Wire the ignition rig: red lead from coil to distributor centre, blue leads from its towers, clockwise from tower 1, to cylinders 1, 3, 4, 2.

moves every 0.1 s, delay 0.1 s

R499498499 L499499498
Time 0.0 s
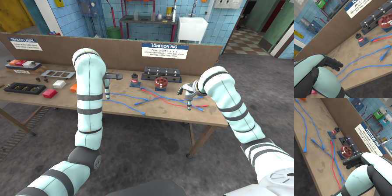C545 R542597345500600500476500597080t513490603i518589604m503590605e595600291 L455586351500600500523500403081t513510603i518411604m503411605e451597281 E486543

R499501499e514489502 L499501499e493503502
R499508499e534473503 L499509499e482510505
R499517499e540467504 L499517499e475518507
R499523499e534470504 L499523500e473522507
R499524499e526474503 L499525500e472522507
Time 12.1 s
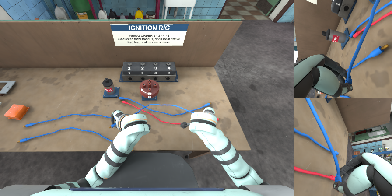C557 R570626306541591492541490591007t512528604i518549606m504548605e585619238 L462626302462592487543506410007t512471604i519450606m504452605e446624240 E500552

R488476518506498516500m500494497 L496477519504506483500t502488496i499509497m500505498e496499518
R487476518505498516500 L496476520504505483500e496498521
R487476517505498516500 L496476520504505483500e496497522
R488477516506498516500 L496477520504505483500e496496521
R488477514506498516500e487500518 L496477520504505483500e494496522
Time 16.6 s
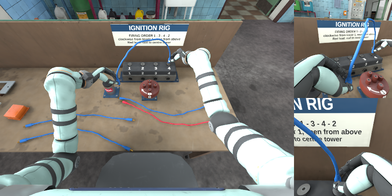C557 R533613391434571524533499594007t513528604i518549605m504548605e568601288 L465597338573568503504500400007t512471605i518450606m504453605e424618260 E500552

R499509499m500489494 Lt500488496
R499510499
R499512499
R499512499t503526488m500491496
hold
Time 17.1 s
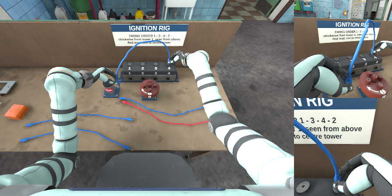C557 R533615392434571525534499594006t513529604i518548605m504548604e568602288 L465597338573568503504500400007t512471605i518450606m504452605e424618261 E500552

hold
hold
R499504499
R499501499
R500499500
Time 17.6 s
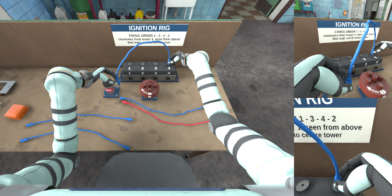C557 R533615391434571524534499594006t513529604i518549605m503548605e568602288 L465597338573568503504500400007t512471605i518450606m504452605e424618260 E500552

R500497499
R500496499
hold
hold
R500498499t503520492i499486495m501493497
R500499499t501507498i500495498m500498499
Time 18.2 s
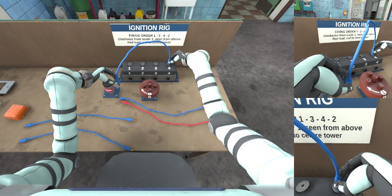C557 R533615391434571524534500594007t512529604i519549606m503548605e568602287 L465597338573568503504500400007t512471605i518450606m504452605e424618260 E500552

Rt500499500i500501500m500501500
R501498499t500499500m500501500 L501499500
R506495497t500498500i499502500m500502500 L506499505500502501500
R514491494t500498500i500502500m500503500 L512499512501506502500
R523486491t500495500i500505500m500507500 L519500519501509502500e494489524
R529481489500499501500 L526501525501511503500t502487496m500505497e494484532
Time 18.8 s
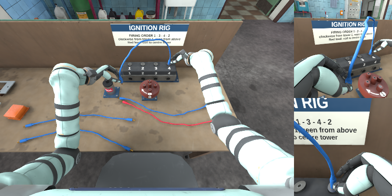C557 R539611389434571524534499594014t512525604i518553606m503552605e572602286 L470598343572570497496500400007t511471605i518450606m504452605e424615266 E500552

R533477487500498502500m500505500 L529501530501513504500t502485495i499510496m500506497e506481537
R533475483500496502500 L531501531501514504500t502483494i499511495e515479538
R524477473501495502500t501500500 L531502527501513503500i499512496m501507497e518481533
R512482462501494502500 L530503522501511503500e513481528
R500487456500494503500 L528505515501508502500t503483494e507483521
